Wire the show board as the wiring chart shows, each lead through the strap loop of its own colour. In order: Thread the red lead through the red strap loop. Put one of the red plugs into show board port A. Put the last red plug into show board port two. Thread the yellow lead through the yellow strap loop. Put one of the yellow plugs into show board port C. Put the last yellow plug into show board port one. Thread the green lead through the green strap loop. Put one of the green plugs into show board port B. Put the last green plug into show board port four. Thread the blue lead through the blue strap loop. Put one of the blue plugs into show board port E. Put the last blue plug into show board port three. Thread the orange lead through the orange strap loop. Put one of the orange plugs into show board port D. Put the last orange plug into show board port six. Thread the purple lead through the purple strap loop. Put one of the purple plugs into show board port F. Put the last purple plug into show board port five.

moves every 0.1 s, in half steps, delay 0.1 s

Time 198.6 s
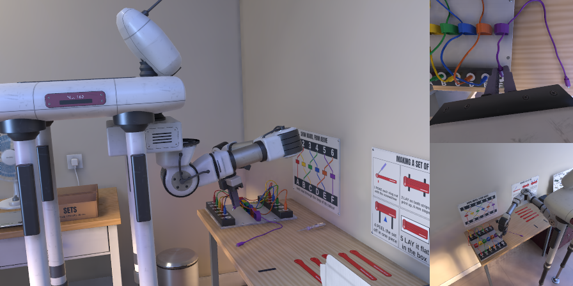C509 R515637670527595514546500411011e555563591

R470498495537508427500
R474512496533508436500
R481520497526508446500
R483520498520506456500
R489516499513504470500
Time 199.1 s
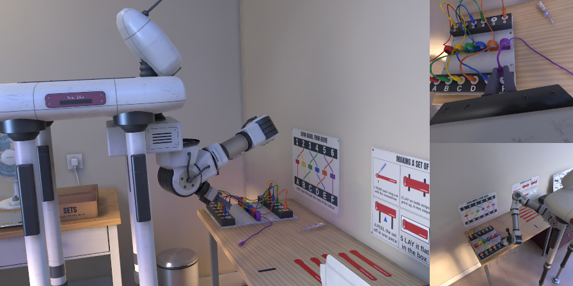C509 R509638669574559532540500408011e539556619

hold
R500502498
hold
hold
R500510500
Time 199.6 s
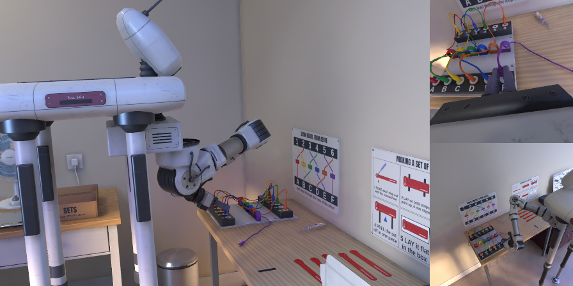C509 R508640669580550534539500408011e533560627

R500520500
R500524500
R502522500
R500522500
R500522500500500500500
